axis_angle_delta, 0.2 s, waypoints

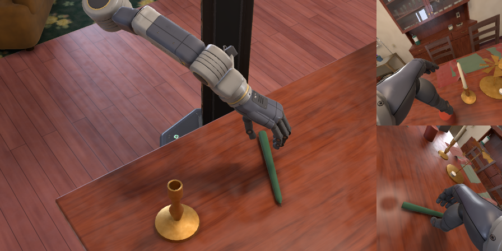R 521 31 86, -1 5 -100, 20 98 5, 38, tips 15 21 124, 21 73 125, 4 73 125, -12 74 122, -28 76 109. L 415 503 377, 38 -4 -92, -72 -64 -27, 96, tips 15 12 123, 21 -106 124, 4 -106 125, -13 -107 122, -28 -104 102. Camera 1384 -157 963, -72 1 -70, 4 100 -2

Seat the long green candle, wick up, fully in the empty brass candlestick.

right position: 0.0 1.1 -2.6; rotation: 0.04 -0.07 1.00 11.0; gripper: 3.8; thumb: 0.0 0.0 0.0; index: 0.0 0.0 0.0; middle: 0.0 0.0 0.0; ring: 0.0 0.1 0.0; little: 0.0 0.0 0.0
left position: 0.0 -0.1 0.1; rotation: 0.59 -0.65 -0.48 0.1
